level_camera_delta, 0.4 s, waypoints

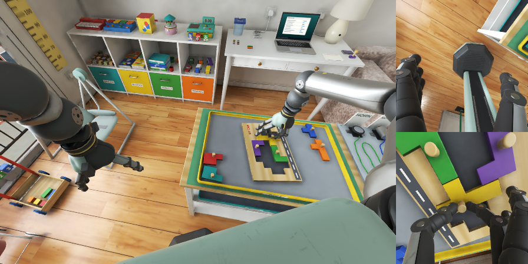R 380 653 485, -8 100 -6, -93 -5 36, 10, tips 0 -15 144, 23 78 145, 0 13 146, -23 78 145. L -248 439 190, 0 100 0, 97 0 25, 126, tips 0 76 145, 23 -74 147, 0 -74 147, -23 -74 147. Base. Camera 695, 0 79 61, 100 0 0

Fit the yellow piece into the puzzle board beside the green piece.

R500498500500500500518t500490501i500516490m500508499r500516490 L500500500500500500500 B500500500
